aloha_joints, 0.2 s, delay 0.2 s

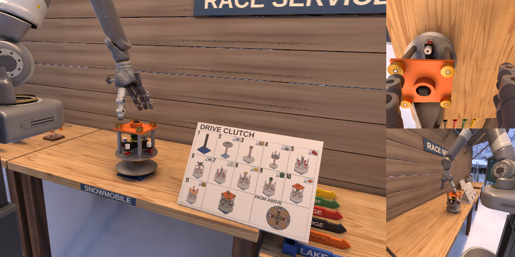R joints 33 20 31 123 -47 46 13, 510 -91 265, 7 -20 -98, 100 -2 7, 152, tips 0 -91 177, 30 90 180, 0 90 178, -30 91 178. Torso joints 874. Base. Camera -411 -714 496, 90 34 -27, 36 -93 5
[0.569, 0.354, 0.546, 2.152, -0.822, 0.811, 0.231, 1.00, 0.000, -0.091, 0.177, 0.030, 0.090, 0.180, 0.000, 0.090, 0.178, -0.030, 0.091, 0.178, 0.874, 0.000, 0.000, 0.000]

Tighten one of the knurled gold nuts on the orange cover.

[0.651, 0.294, 0.570, 2.135, -0.738, 0.855, 0.075, 0.85, 0.000, -0.078, 0.176, 0.030, 0.078, 0.178, 0.000, 0.073, 0.178, -0.030, 0.074, 0.178, 0.874, 0.000, 0.000, 0.000]
